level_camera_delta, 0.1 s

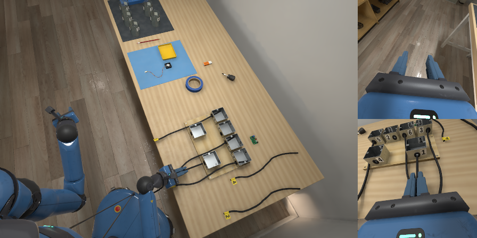R 87 982 164, 78 50 37, 42 1 -91, 7. L -507 886 421, -46 57 68, 83 0 56, 48. Base. Camera 1048, 6 91 41, 100 -6 0

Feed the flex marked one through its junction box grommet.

R499499501500500500493 L500500500 B500500500
